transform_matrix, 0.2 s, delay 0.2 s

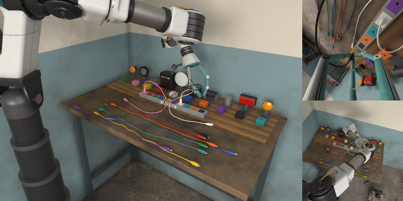R 431 -604 125, -47 -36 -81, 82 -51 -25, 8, tips 0 -10 198, 10 6 198, -8 5 198. Base. Camera -589 -516 608, 88 13 -46, 14 -99 -1
matrix: 0.325 0.821 -0.470 0.431 0.781 -0.513 -0.355 -0.604 -0.533 -0.252 -0.808 0.125; gripper: 0.008; thumb: 0.000 -0.010 0.198; index: 0.010 0.006 0.198; middle: -0.008 0.005 0.198
base: 0.000 0.000 0.000

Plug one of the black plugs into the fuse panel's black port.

matrix: 0.323 0.814 -0.483 0.430 0.766 -0.525 -0.372 -0.614 -0.556 -0.250 -0.793 0.114; thumb: 0.000 0.004 0.193; index: -0.010 -0.010 0.187; middle: 0.010 -0.007 0.190
